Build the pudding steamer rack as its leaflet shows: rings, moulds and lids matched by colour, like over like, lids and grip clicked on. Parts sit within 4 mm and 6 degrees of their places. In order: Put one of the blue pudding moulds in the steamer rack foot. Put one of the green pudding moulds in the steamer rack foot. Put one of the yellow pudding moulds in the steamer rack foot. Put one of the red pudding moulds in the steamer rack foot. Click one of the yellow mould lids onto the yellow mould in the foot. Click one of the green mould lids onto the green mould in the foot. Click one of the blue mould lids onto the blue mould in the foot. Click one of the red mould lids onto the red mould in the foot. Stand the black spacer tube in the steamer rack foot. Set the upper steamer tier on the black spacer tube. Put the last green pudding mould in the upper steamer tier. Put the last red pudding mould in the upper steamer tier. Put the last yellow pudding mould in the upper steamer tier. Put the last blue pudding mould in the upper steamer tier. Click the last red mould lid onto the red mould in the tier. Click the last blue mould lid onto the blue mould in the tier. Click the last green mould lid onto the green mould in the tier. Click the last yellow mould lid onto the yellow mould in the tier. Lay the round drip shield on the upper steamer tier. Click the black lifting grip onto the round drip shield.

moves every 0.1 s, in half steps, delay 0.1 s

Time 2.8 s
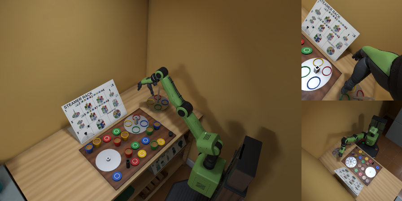C543 R499753546500600500413500549096t515488623i521606624m504606625r487607622e564753504

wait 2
Ri501500500r500489501
Ri502500500m501500500r500458494
Ri502500500m502500500r502437467
Rm502500500r503450448
Rr502479458
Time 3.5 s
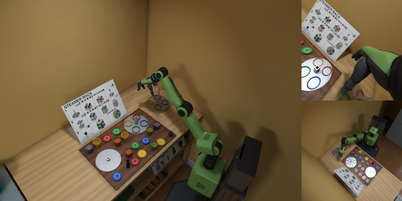C543 R499753546500600500413500549096t515488623i523605624m505606625r488562613e564753504

Rr501496480
Rr500499493
Rr500500495
R500498500r500501496
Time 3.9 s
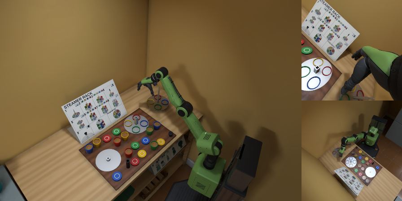C543 R499753546500600500413500549096t515488623i523606624m506606625r490539570e564753504

R500494500e500494500
R500486500e500486500
R500478500e498478501
R500472500e500472500
